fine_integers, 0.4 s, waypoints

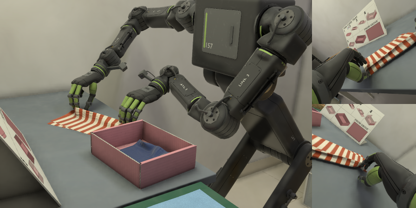R 441 -325 30, 30 19 -94, 92 20 34, 29, tips 15 25 124, 24 68 126, 6 69 125, -10 40 65, -21 39 58. L 368 -118 30, 48 5 -88, -83 -31 -47, 27, tips 15 -26 124, 21 -66 125, 4 -69 125, -12 -68 122, -28 -68 110. Base. Camera 888 835 438, -53 -79 -31, -84 54 3
44121,-32538,2953,18369,23376,5101,2893,1532,2478,12440,2417,6830,12553,646,6912,12525,-987,3987,6483,-2114,3931,5847,36763,-11829,3034,-22452,16127,-5308,2704,1533,-2552,12427,2072,-6626,12491,390,-6887,12545,-1209,-6771,12189,-2812,-6808,10950,0,0,0

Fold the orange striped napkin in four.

44225,-32563,5119,18057,24128,4581,2874,1502,2501,12405,2396,6890,12593,646,6812,12525,-986,3982,6647,-2112,3966,5919,37280,-11669,5194,-21573,17037,-5818,2804,1541,-2493,12422,2053,-6824,12498,398,-6939,12563,-1196,-6819,12190,-2794,-7126,10928,-11,0,0
